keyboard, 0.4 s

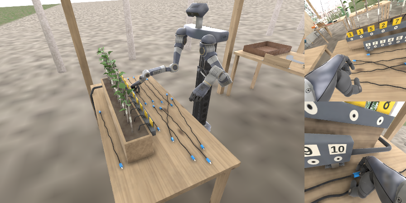R -223 848 1472, -9 92 -38, -97 0 24, 20, tips 17 22 106, 17 72 107, 6 44 74, -10 40 66, -22 39 59. L 260 628 965, -20 96 22, 73 0 68, 16, tips 17 -25 107, 17 -69 107, 6 -44 74, -10 -40 66, -21 -39 60. Base. Camera 854, -3 55 84, 100 5 0

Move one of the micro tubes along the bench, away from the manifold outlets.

R> d4 w7 q14
